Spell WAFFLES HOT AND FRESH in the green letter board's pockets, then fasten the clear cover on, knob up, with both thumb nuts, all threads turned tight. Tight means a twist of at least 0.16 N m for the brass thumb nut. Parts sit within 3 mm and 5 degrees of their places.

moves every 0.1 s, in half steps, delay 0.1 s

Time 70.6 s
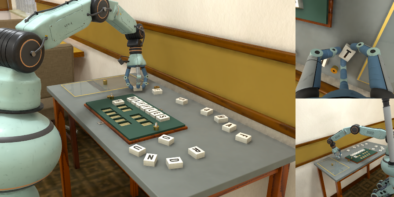C520 R490620622506595471482530594027t500488640i525507645m474507645e451529568

Rt500514491i460485472m540485473
R501496498500502500500
R500484493500512500500i461486473m540486473
R499470483500526500500
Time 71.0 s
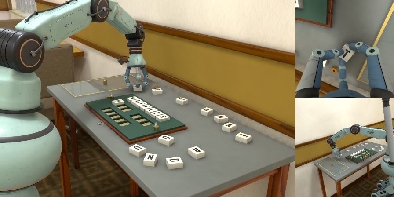C520 R490619622505595471484530594026t500489640i525506645m475506645e451528568

R496468465501548498500
R494472445502568497500
R490478428502584497500
R490484421502590497500
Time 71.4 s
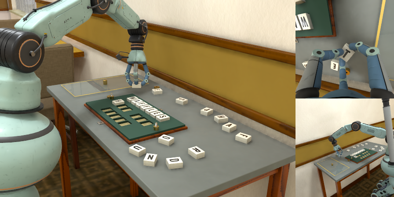C520 R489613612495596472523528593026t500489640i525506645m475506645e454515561

R490488418502592497500
R489492415502594497500
R489494415499594497500
R489494415498594496500
